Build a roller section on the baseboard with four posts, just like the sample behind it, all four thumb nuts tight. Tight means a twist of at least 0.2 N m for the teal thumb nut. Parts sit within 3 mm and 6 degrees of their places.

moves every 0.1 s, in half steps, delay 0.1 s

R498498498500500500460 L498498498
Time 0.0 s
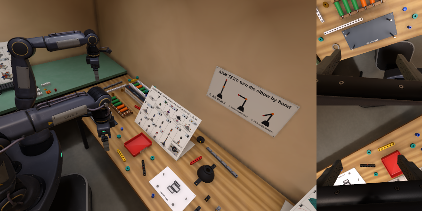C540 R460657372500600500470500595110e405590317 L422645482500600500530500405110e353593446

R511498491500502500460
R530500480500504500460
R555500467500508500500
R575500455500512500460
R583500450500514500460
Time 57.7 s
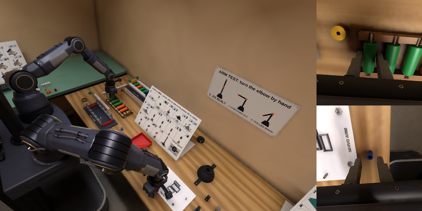C540 R519719342500600500426500433030e481596318 L429727526500600500566500425023e389607499

hold
L498494498
L498476498
L498452498
L491426493
L484410482
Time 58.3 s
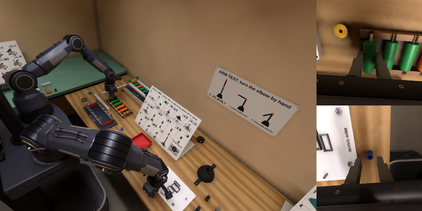C540 R519719342500600500426500433030e481596318 L429722526500600500566500425022e388602498

L467414462
L451436443
L440462433
L433480423
L430496420
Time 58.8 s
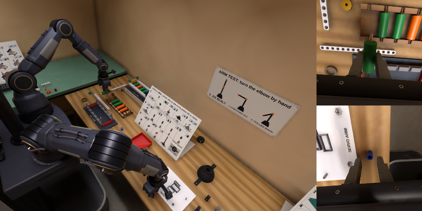C540 R519719342500600500426500433030e481596318 L420703514500600500566500425022e380581491

L432508419
L444532434500498500500
L458552453
L477552475
L489540489
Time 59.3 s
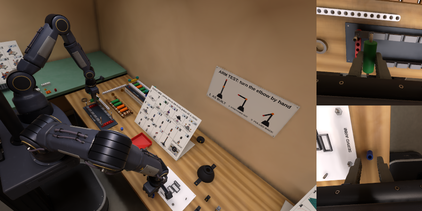C540 R519719342500600500426500433030e481596318 L404709495500600500567500426022e382576486

L496522496
hold
hold
L498512500
L498526500
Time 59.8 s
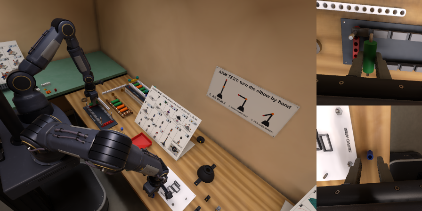C540 R519719342500600500426500433030e481596318 L403715494500600500567500426022e386580487

L498532500
L496528500
L496524500
L498516500
L498508500
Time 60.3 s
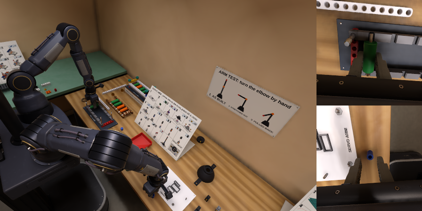C540 R519719342500600500426500433030e481596318 L403722494500600500567500426022e390587489

L498502498
L498502498500500498500
hold
hold
L498502500500500500510
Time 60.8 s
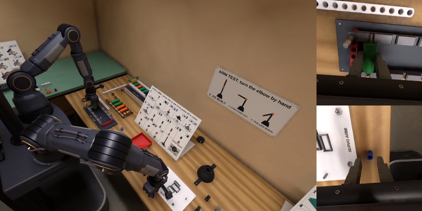C540 R519719342500600500426500433030e481596318 L403723494500600500567500426022e390587490

L498502500500500500507
hold
hold
L498494498
L498476498
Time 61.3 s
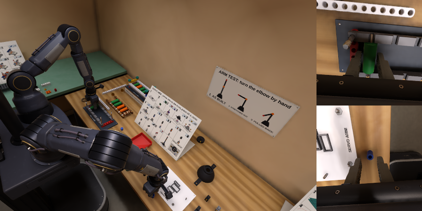C540 R519719342500600500426500433030e481596318 L403724494500600500567500426029e390588490

L502456500
L521444504
L543442509500500500503
L570462514e495490495
L591486518e518518502
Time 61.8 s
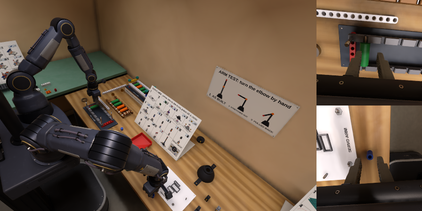C540 R519719342500600500426500433030e481596318 L410711496500600500567500426029e385579486

L597500517e536532500
L599502517500502498503
L599500517
L595502517500500500500
L586512516
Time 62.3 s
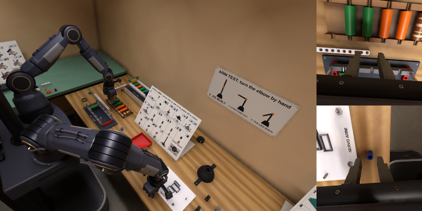C540 R519719342500600500426500433030e481596318 L437711500500600500566500425032e393587486

L572522514
L543528509
L517530504
L502518502
hold
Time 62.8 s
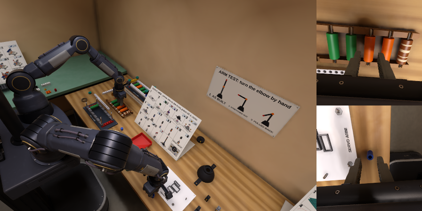C540 R519719342500600500426500433030e481596318 L450718503499600500566500425032e403599486

hold
hold
L496514500
L496528498
L496532498
L498528500
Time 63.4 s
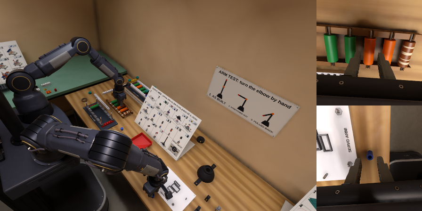C540 R519719342500600500426500433030e481596318 L450721503500600500566500425032e404602486

L498526500
L498520500
L496510500
hold
hold
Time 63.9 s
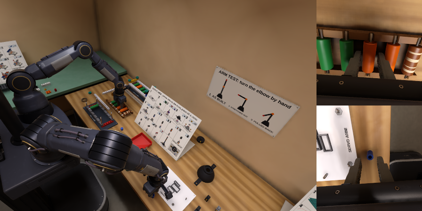C540 R519719342500600500426500433030e481596318 L450727503500600500566500425032e405607486

L498498500
L498498500500500500468
hold
hold
hold
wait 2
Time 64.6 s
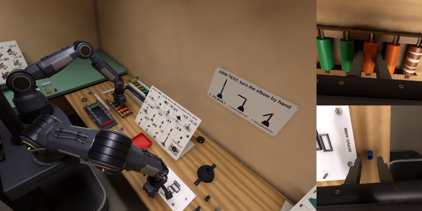C540 R519719342500600500426500433030e481596318 L450727503500600500566500425022e405606486

L498496500
L498478500
L496456498
L487434495
L473428489
L445440480
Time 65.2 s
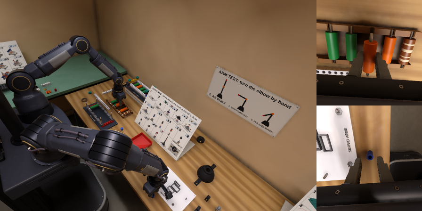C540 R519719342500600500426500433030e481596318 L449717502500600500567500425022e403599486

L422464471500500500500
L412484468
L409494466
L407498465
L411500466
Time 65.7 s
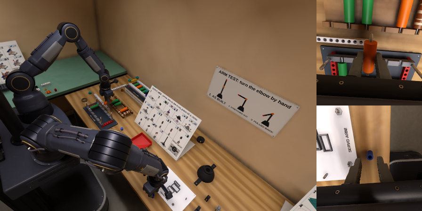C540 R519719342500600500426500433030e481596318 L427710494500600500567500425022e393583483

L416506468
L430510472
L454518483
L479524494
L492518499
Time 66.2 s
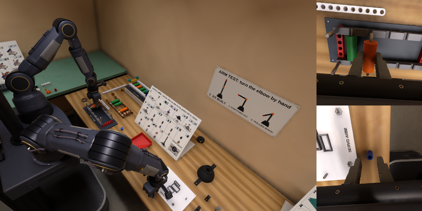C540 R519719342500600500426500433030e481596318 L410713487500600500566500425022e390578481

hold
hold
L498512500
L498526498
L498532500
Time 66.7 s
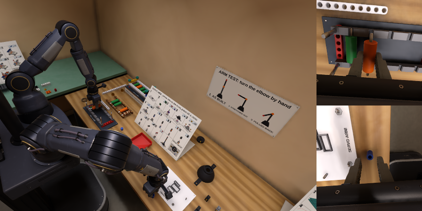C540 R519719342500600500426500433030e481596318 L410717487500600500567500425022e393581482

L498530500
L498524500
L498516500
hold
hold
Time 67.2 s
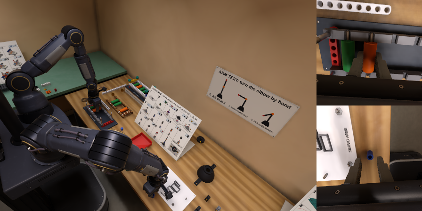C540 R519719342500600500426500433030e481596318 L410723487500600500567500425022e397587484

L498502498500500498510
L498502498500500498507
L498502500500500500500
L498500500
L498494500
L498474500
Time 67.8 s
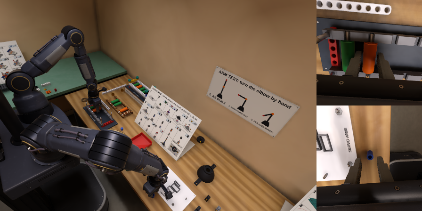C540 R519719342500600500426500433030e481596318 L410724487500600500567500425029e397588484

L500452504
L516442520
L535446542
L552468564500500500503
L561492577
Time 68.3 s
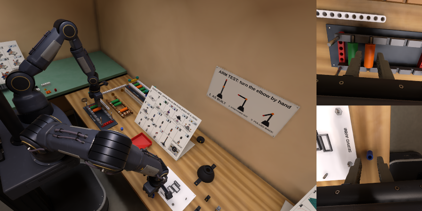C540 R519719342500600500426500433030e481596318 L414712492500600500566500425029e389579484

L568500583e496546539
L568502583
L561510575500498500503
L552520564
L533528540
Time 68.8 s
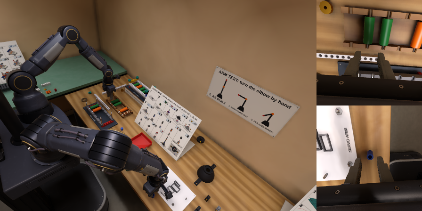C540 R519719342500600500426500433030e481596318 L432712513499600500567500426032e389591492

L514532518
L500520504
hold
hold
hold
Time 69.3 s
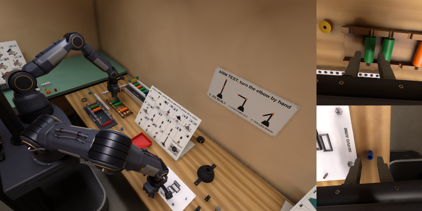C540 R519719342500600500426500433030e481596318 L436718519499600500567500426032e392599495

L500514498
L500528498500502498500
L498532500
L498530500
L498526498
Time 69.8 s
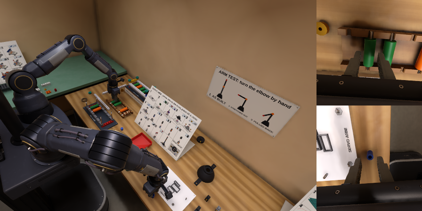C540 R519719342500600500426500433030e481596318 L437723519500600500567500425032e393603496

L498520498
L498510500
hold
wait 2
L498498500500500500468
hold
